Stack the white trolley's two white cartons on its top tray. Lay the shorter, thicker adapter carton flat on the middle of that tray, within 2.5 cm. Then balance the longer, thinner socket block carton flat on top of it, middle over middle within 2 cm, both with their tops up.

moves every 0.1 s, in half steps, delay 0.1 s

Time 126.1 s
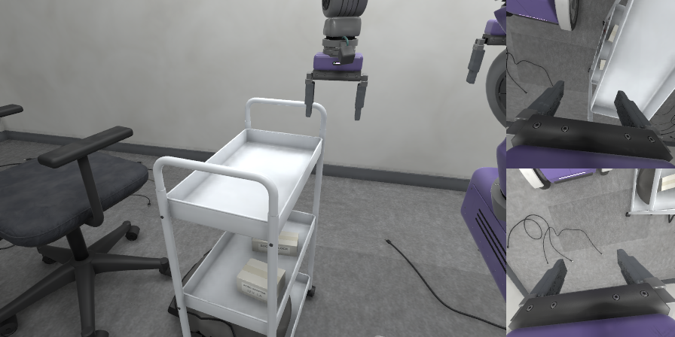C527 R639539436500600500404500527094e662456368 L543552420500600500404500527094e553445364

hold
L500502493498506506500
L503502480492518517500
L506504472488524523500
L508508473486526525500
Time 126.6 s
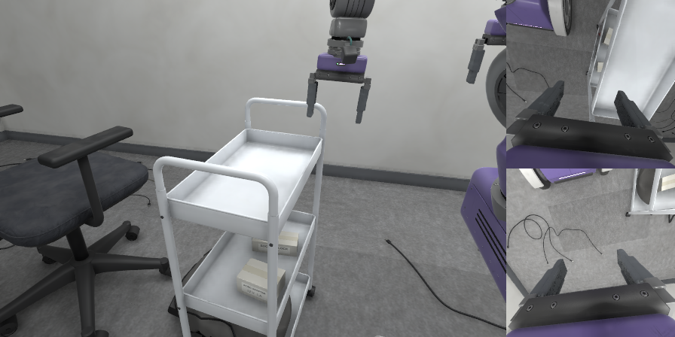C527 R639539436500600500404500527094e662456368 L544553417490599496408492537094e554444364

L508512476486524525500
L508514479488524526500
L512518481488524526500
L513522482487524528500
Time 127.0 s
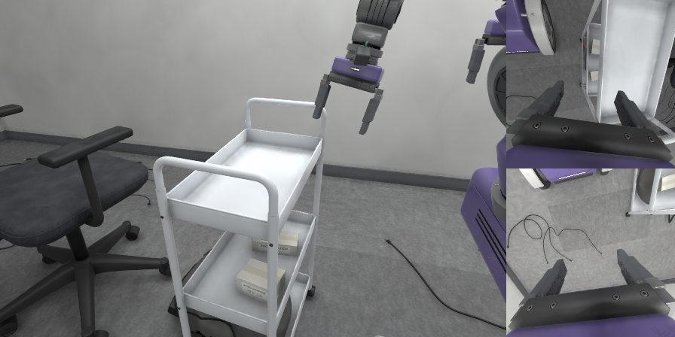C527 R639539436500600500404500527094e662456368 L545555413473596491417481553094e556445366

L515528486485522526500
L516532489485522526500
L516538492485522526500
L516544495484520528500
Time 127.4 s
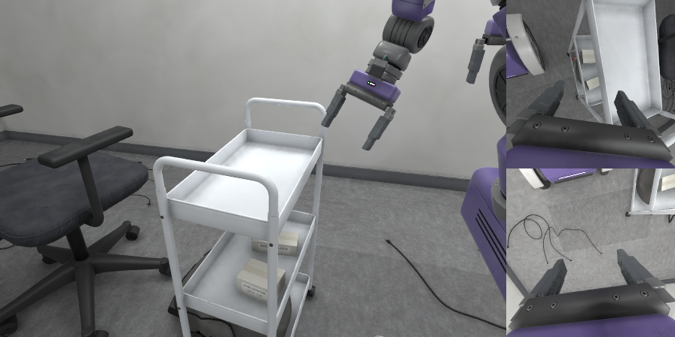C527 R639539436500600500404500527094e662456368 L548562410453587488432473568094e561448376

L515552496484520528500
L514560498482520527500
L512568501481520526500
L511576506479518524500
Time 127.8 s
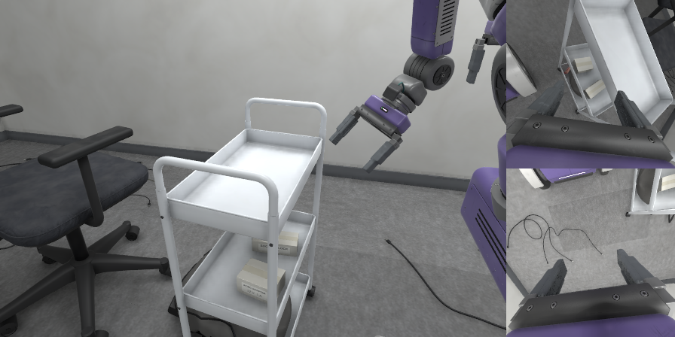C527 R639539436500600500404500527094e662456368 L552575409432572486451470582094e576463397

L507584510478516523500
L504588511475516524500
L502588511475518524500
L502586511476518522500
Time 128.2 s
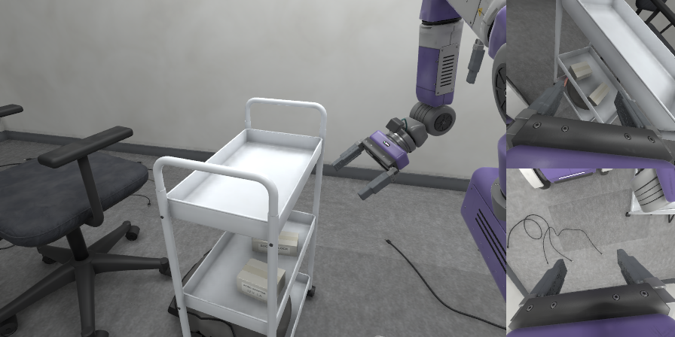C527 R639539436500600500404500527094e662456368 L553591411420558483465477591094e586481409

L500584513476516522500
L500580513476516522500
L503572512478518523500
L505564514480520523500e532612494
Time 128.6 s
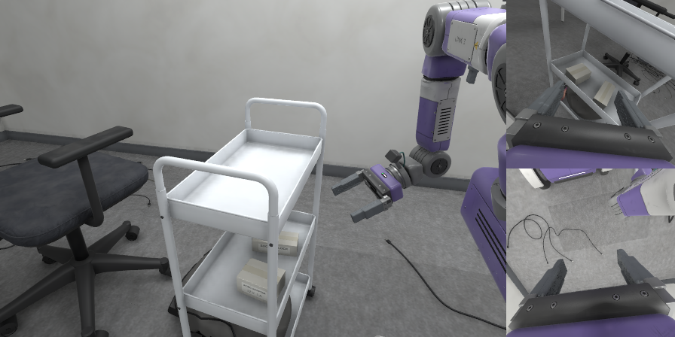C527 R639539436500600500404500527094e662456368 L553609414410540485479490597094e596508415

L506552512483520522500
L507542510484518521500
L507526508491512516500
hold
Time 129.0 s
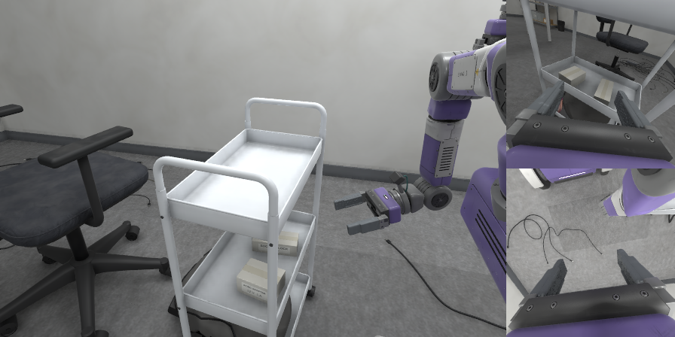C527 R639539436500600500404500527094e662457368 L554619416403524493493500600094e603529413

L502502501500502500500
hold
L500500500
hold
hold
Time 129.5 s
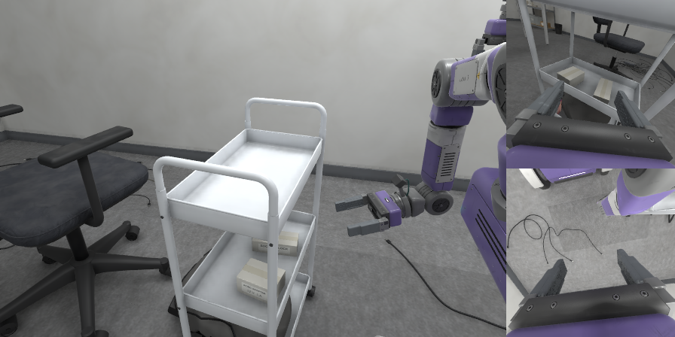C527 R639539436500600500404500527094e662457368 L555620417403523494494500600094e604532412

L497502498
L481510488499508492500
L462518474499516484500
L449522464498522479500
L446526459497524478500
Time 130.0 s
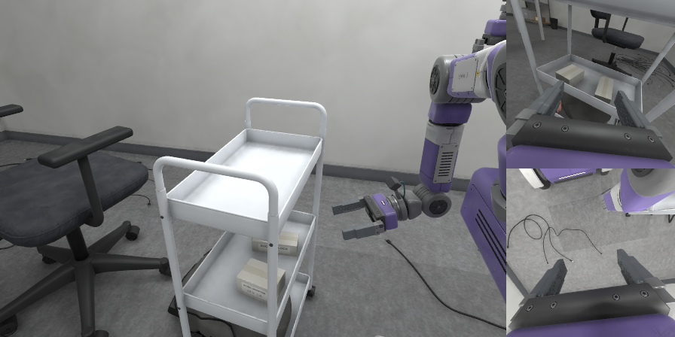C527 R639539436500600500404500527094e662457368 L551622414404528500500500600094e603530413

L442528457495526476500
L442528454495526476500e483506502
L443526452496524479500e476516502
L446526452494524481500e470528500
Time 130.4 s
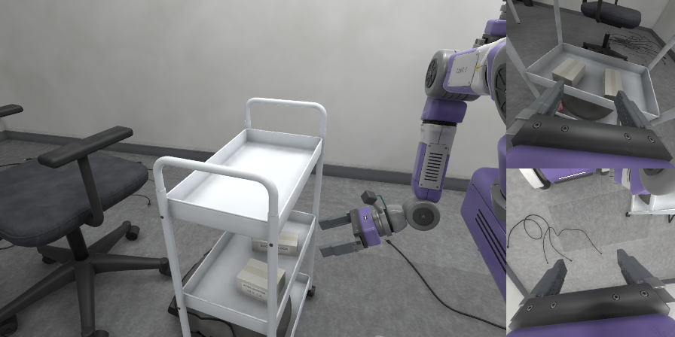C527 R639539436500600500404500527094e662456368 L538627405411544516519502598094e601530413

L446524452495524484500
L448522453496524485500
L452518457497522488500
L458514459498518493500
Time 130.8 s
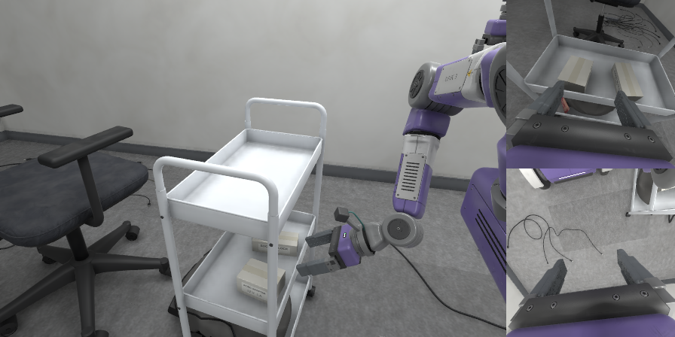C527 R639539436500600500404500527094e662457368 L527632395421555529536502593094e593537413

L466508465503514500500
L474504471505510504500
L485502484505506504500
hold
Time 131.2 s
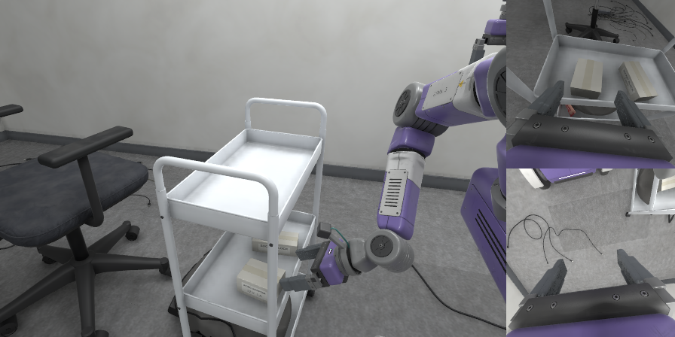C527 R639539436500600500404500527094e662456368 L519634387426556538546501589094e587547410

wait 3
L500500500
hold
hold
L480510510498500499500
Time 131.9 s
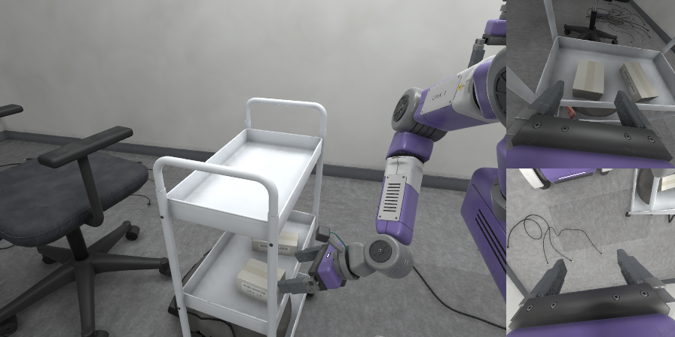C527 R639539436500600500404500527094e662456368 L518635386426555539547500588094e587548409

L460520520498500496500
L448530526498500496500
L448534526498500496500
L455536524
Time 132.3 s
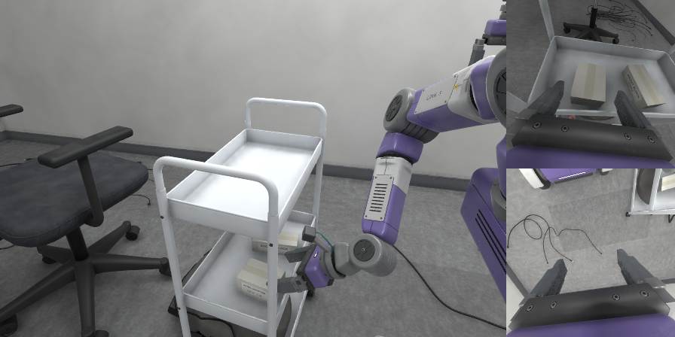C527 R639539436500600500404500527094e662456368 L511638390427557539547500588094e582549409

L463534520
L472534514
L480530510
L488518506
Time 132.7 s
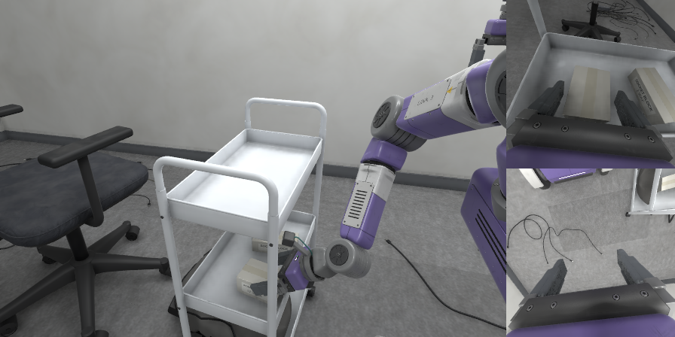C527 R639539436500600500404500527094e662456368 L503646394428558538547500588094e575553407

hold
hold
hold
L502500501500500500483
hold
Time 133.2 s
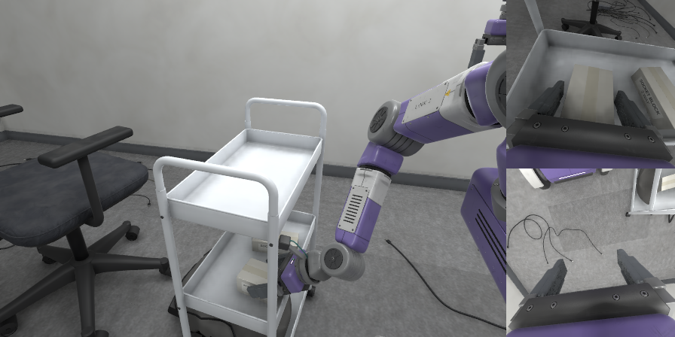C527 R639539436500600500404500527094e662456368 L501648395428558538547500588094e574554406

L500500500
hold
hold
L500500500500500500497
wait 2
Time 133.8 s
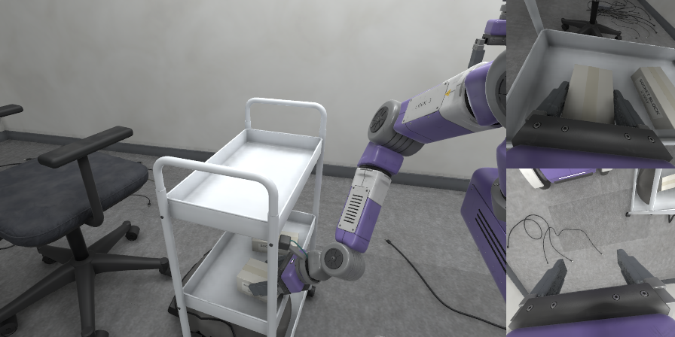C527 R639539436500600500404500527094e662456368 L502648395428558538547500588079e574554406

L496476505504498508497
L494452511508496516500
L501442518510494523497
L511444518512490527500
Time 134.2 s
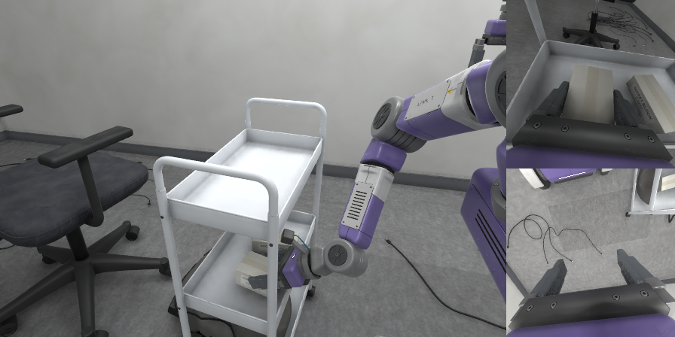C527 R639539436500600500404500527094e662456368 L501640397421548539544500590078e578552407

L529442512510486520500
L545440504504482511500
L560438500500480503500
L572440497498478496500e552412527
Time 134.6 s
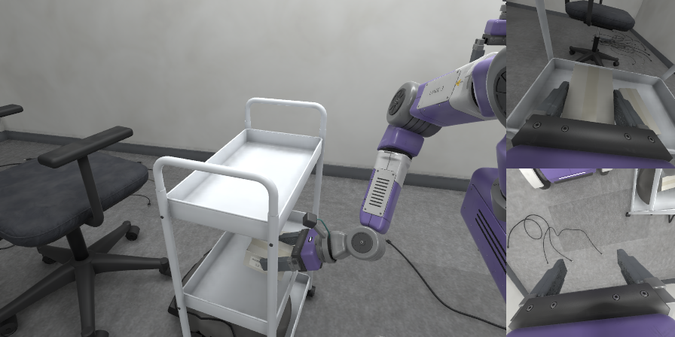C527 R639539436500600500404500527094e662457368 L508629399414539532535500594078e584546410

L584444495497474490500
L591446496496472485500
L594448498498470483500
L592444501498470483500
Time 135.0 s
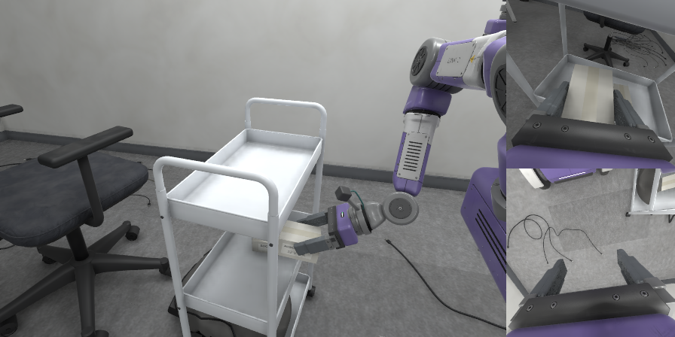C527 R639539436500600500404500527094e662456368 L526617397413547514516500599078e594525415

L586438502499472484500
L579430504500474487500
L570422507500476493500
L560414510501476496500
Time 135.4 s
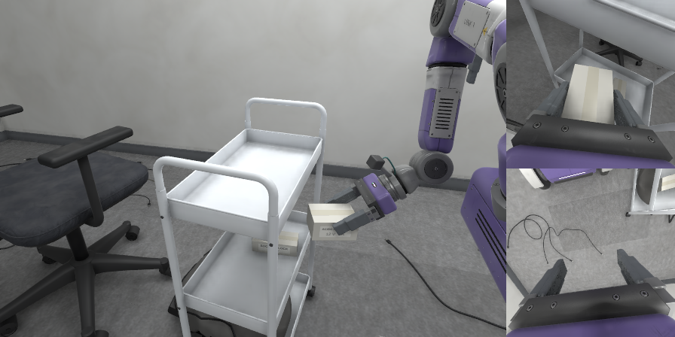C527 R639539436500600500404500527094e662456368 L544603398417555497497500600078e598500414

L547406510500478497500
L536400515500482497500
L520398517500486500500
L503398520500488500500
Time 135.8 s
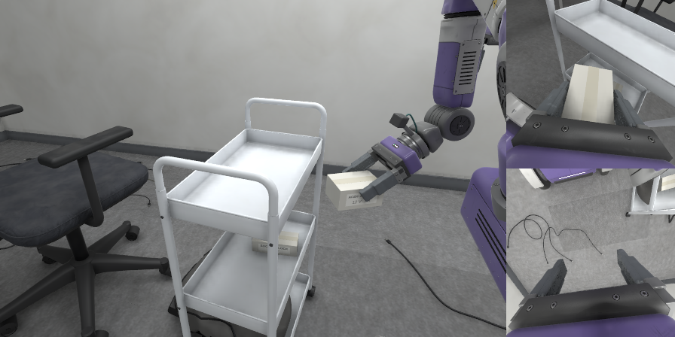C527 R639539436500600500404500527094e662456368 L554580401420558485481500598078e592472404

L474406525500492500500
L447418530
L425438536
L413454540
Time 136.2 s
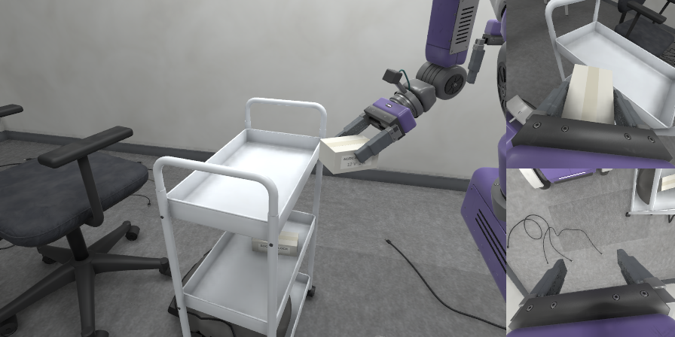C527 R639539436500600500404500527094e662456368 L545563407421558482478500597078e581459394

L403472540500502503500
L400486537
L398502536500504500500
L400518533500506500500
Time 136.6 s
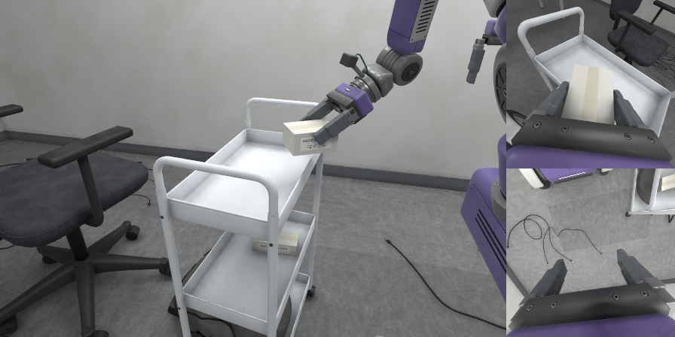C527 R639539436500600500404500527094e662456368 L526559414420557482478500598078e573457392

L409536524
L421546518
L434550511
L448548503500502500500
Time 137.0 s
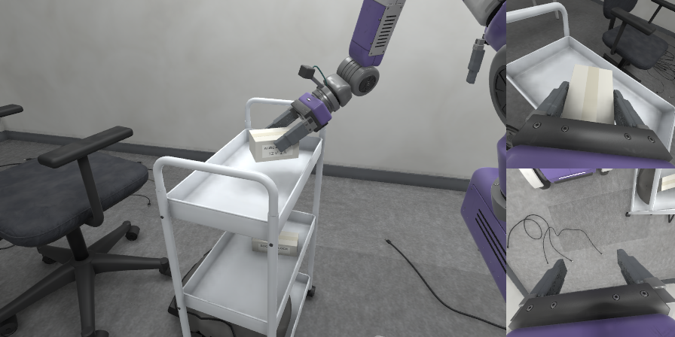C527 R639539436500600500404500527094e662456368 L508566419420557484480500598078e567464397

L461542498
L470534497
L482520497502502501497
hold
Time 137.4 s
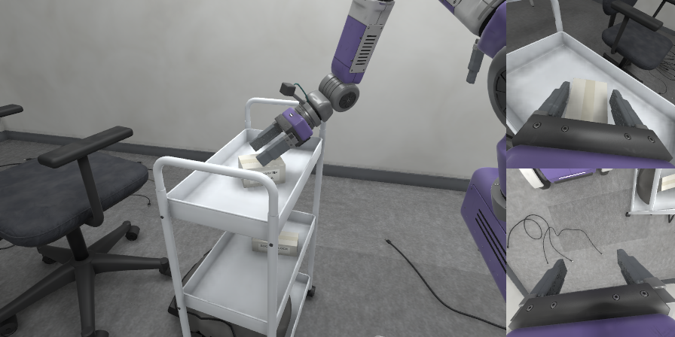C527 R639539436500600500404500527094e662456368 L499575419419557485481500598075e563473402

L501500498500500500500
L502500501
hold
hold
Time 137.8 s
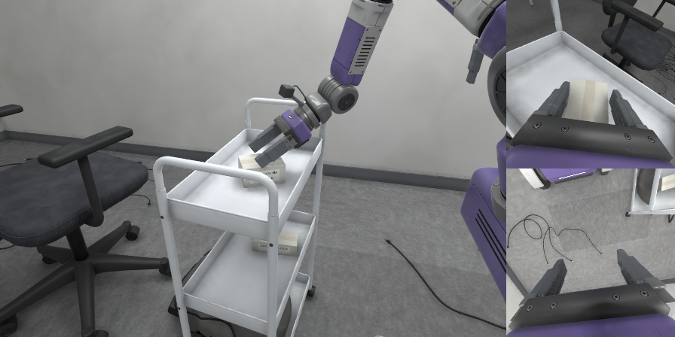C527 R639539436500600500404500527094e662456368 L499575419419557485481500598075e563473402

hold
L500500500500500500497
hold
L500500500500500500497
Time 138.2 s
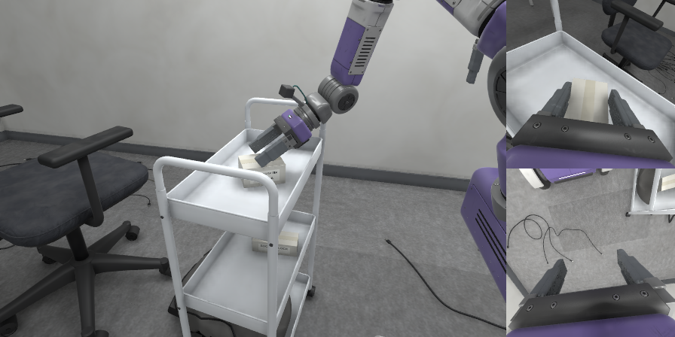C527 R639539436500600500404500527094e662456368 L499575419419557485481500598069e563473402

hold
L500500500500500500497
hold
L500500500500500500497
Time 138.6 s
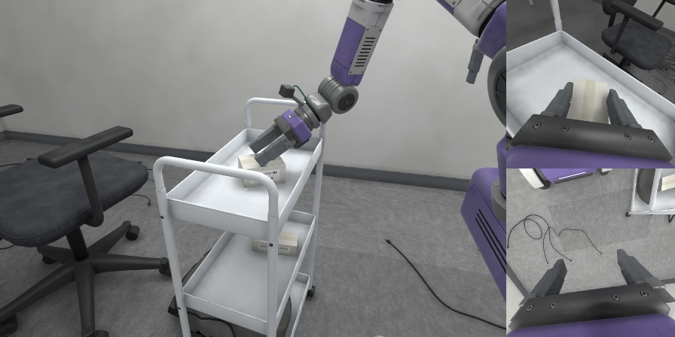C527 R639539436500600500404500527094e662456368 L499575419419557485481500598063e563473402

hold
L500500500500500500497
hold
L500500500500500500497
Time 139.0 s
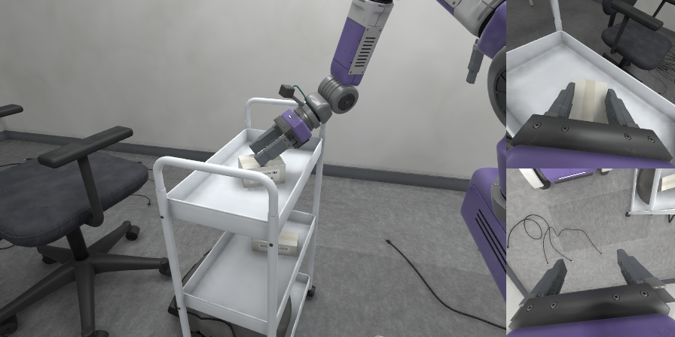C527 R639539436500600500404500527094e662456368 L499575419419557485481500598057e563473402

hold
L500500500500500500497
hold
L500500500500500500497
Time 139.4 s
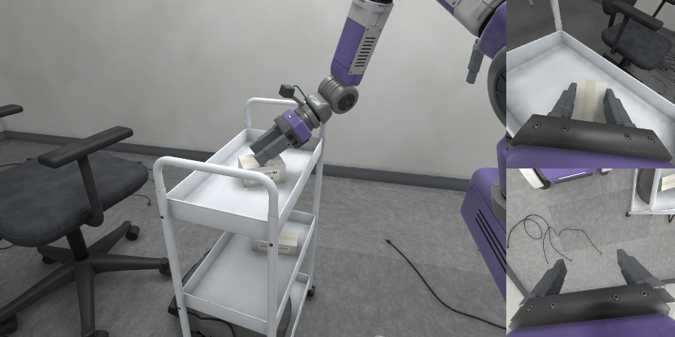C527 R639539436500600500404500527094e662456368 L499575419419557485481500598051e563473402

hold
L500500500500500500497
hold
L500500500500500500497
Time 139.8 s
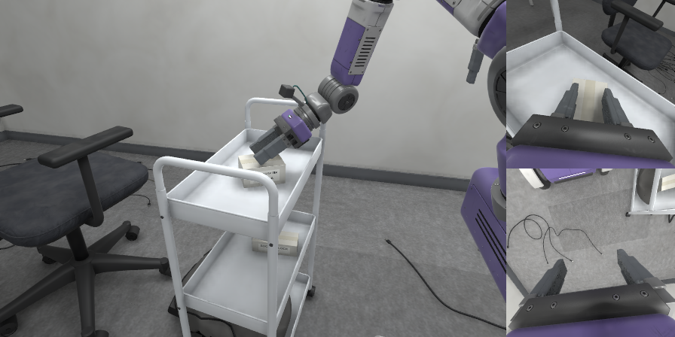C527 R639539436500600500404500527094e662456368 L499575419419557485481500598045e563473402

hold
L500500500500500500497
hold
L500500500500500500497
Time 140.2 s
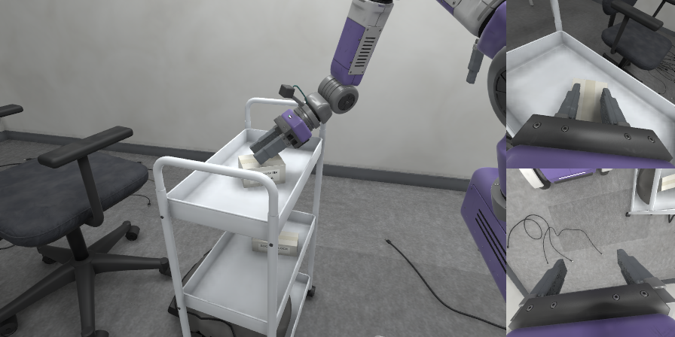C527 R639539436500600500404500527094e662456368 L499575419419557485481500598039e563473402

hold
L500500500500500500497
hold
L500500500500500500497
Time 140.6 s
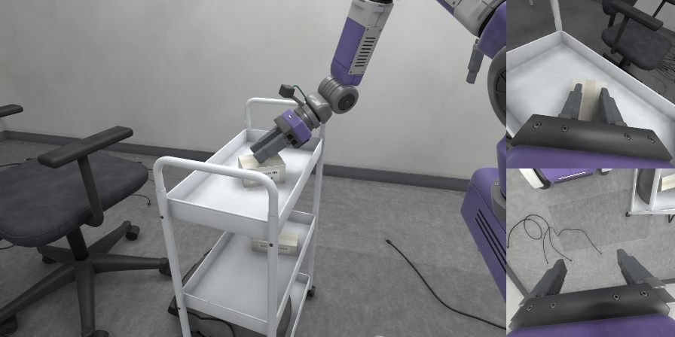C527 R639539436500600500404500527094e662456368 L499575419419557485481500598033e563473402

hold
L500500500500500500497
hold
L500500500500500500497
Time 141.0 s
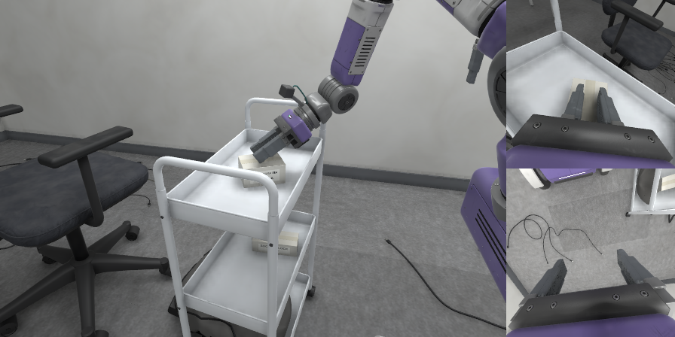C527 R639539436500600500404500527094e662456368 L499575419419557485481500598027e563473402

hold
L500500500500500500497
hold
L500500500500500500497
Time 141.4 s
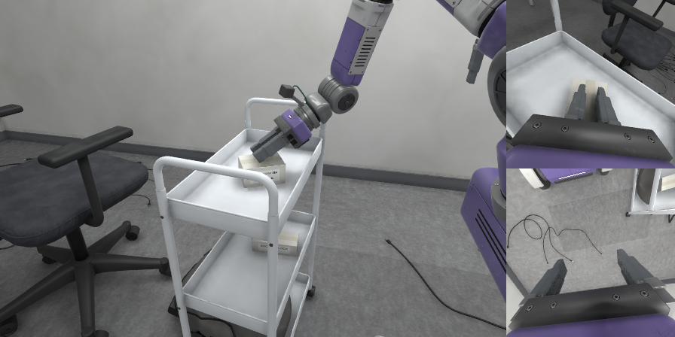C527 R639539436500600500404500527094e662456368 L499575419419557485481500598021e563473402

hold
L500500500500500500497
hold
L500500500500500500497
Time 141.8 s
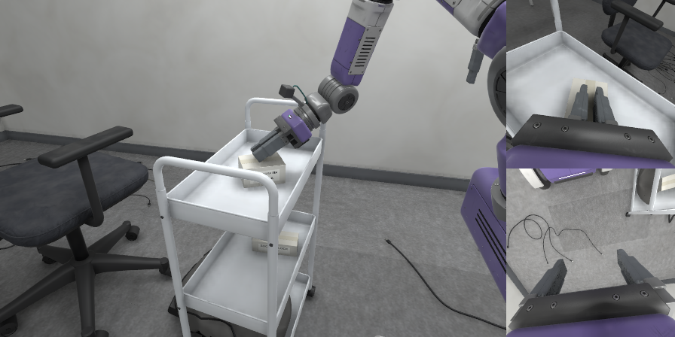C527 R639539436500600500404500527094e662456368 L499575419419557485481500598015e563473402

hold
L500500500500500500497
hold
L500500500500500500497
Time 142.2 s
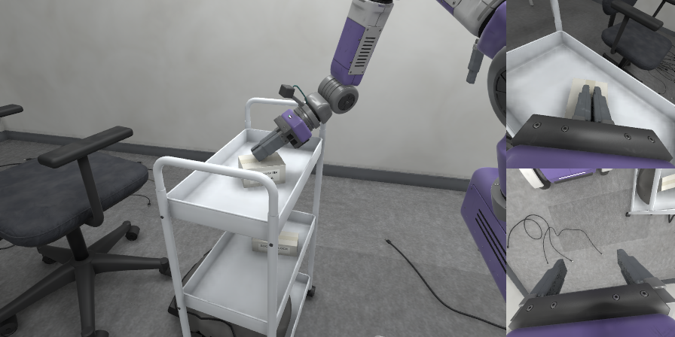C527 R639539436500600500404500527094e662456368 L499575419419557485481500598008e563473402

hold
L500500500500500500540
L500500500500500500540
L500500500500500500540
L500500500500500500540
L500500500500500500540
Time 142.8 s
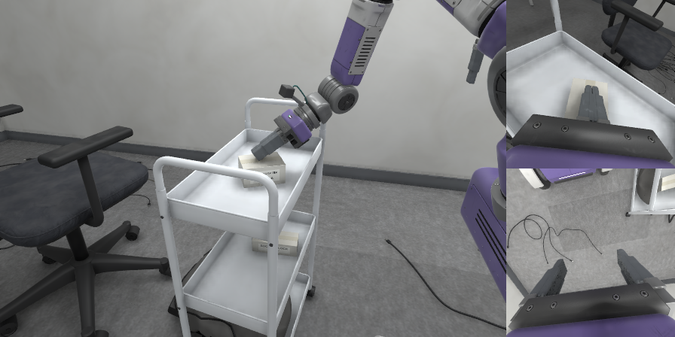C527 R639539436500600500404500527094e662456368 L499575419419557485481500598004e563473402

L500500500500500500540
L500500500500500500540
L500500500500500500540
L500500500500500500540
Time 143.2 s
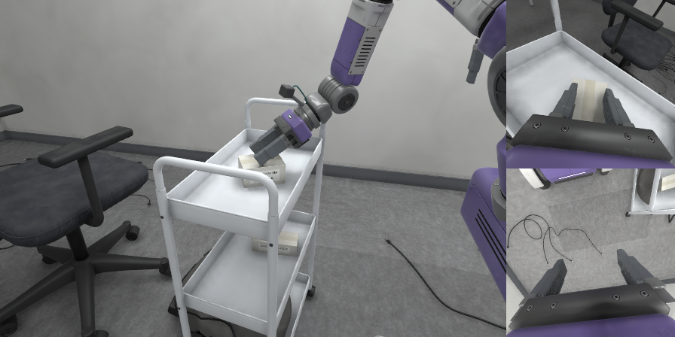C527 R639539436500600500404500527094e662456368 L499575419419557485481500598063e563473402

L500500500500500500531
hold
hold
hold
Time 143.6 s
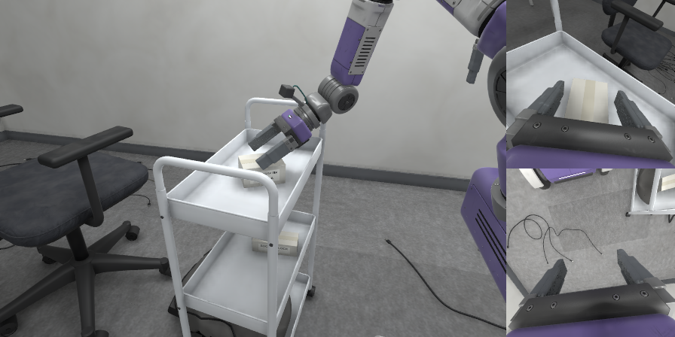C527 R639539436500600500404500527094e662456368 L499575419419557485481500598094e563473402

hold
L507512500500498500500
L513526502500496500500
L515532504
L510528503
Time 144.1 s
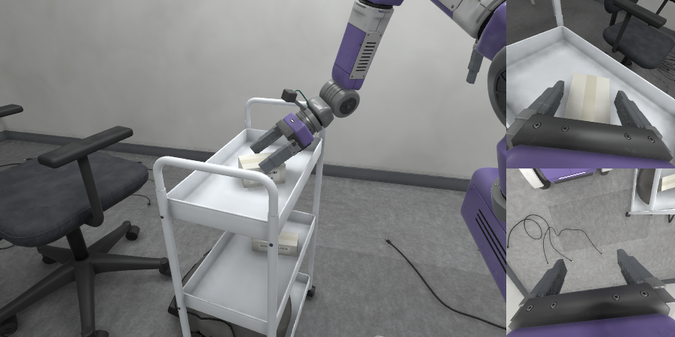C527 R639539436500600500404500527094e662456368 L501578419420557483480500598094e564475404

L504520501
L502514501
hold
hold
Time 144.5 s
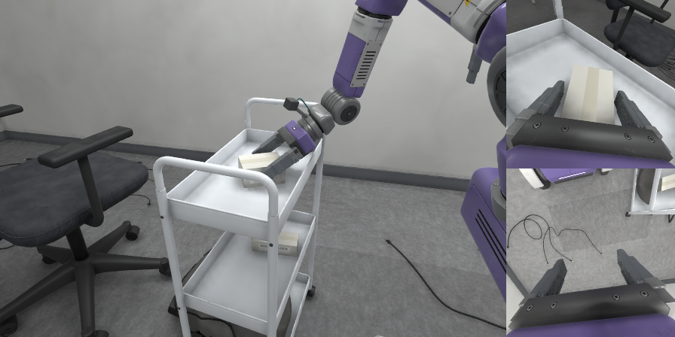C527 R639539436500600500404500527094e662456368 L502582420420557483479500598094e565479406

hold
L500500500500500500483
hold
hold
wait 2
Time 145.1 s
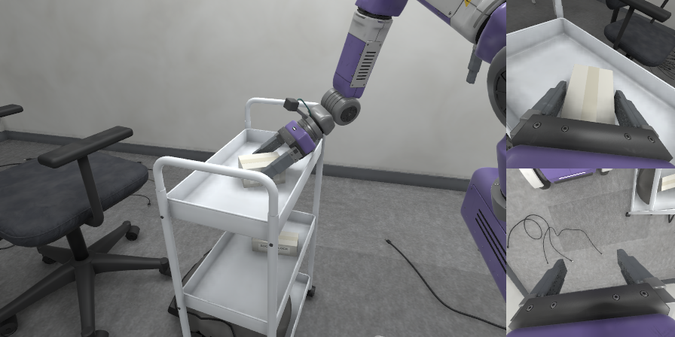C527 R639539436500600500404500527094e662456368 L502582420420557483479500598079e565479406

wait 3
L500496500500500500497
L500492500
L496486499
L490482497
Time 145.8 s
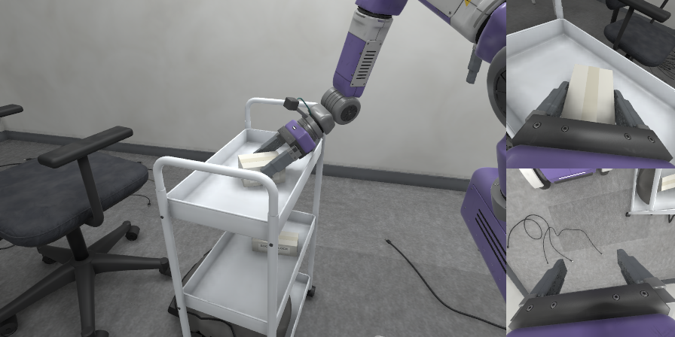C527 R639539436500600500404500527094e662456368 L502582420420557483479500598079e565479406

L485486496
L484492495500500500497
L490496497
L496498499500498500497
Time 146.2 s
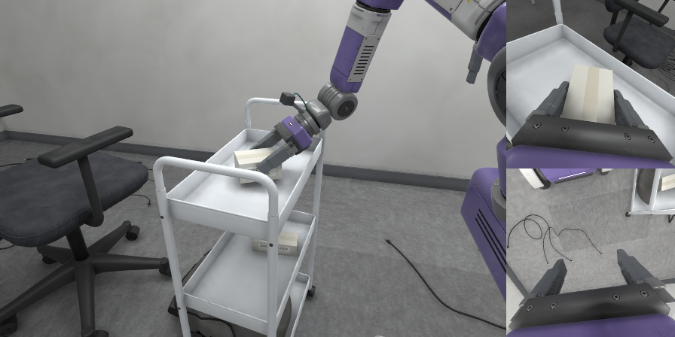C527 R639539436500600500404500527094e662456368 L499579419420557483480500598078e563477404

hold
hold
L500506500
L500512500
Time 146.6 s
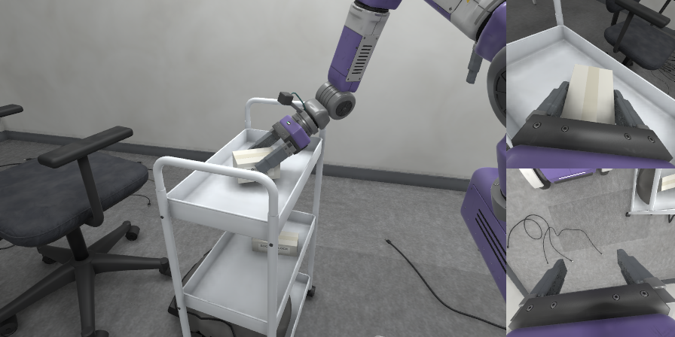C527 R639539436500600500404500527094e662456368 L499579419420557482479500598078e563477404

L500516500
L500512500
L500508500
L500506500
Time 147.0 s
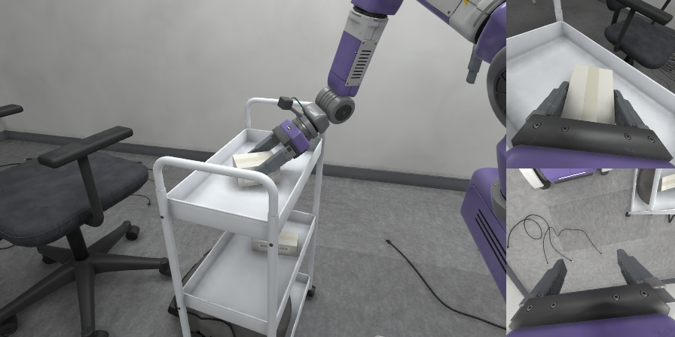C527 R639539436500600500404500527094e662456368 L499582419420557482479500598078e563479405

hold
hold
L500500500500502500516
hold
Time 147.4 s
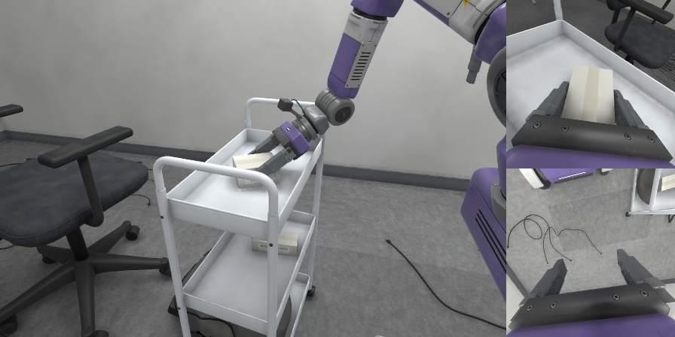C527 R639539436500600500404500527094e662456368 L499582419420557482479500598078e563480406

hold
hold
hold
hold
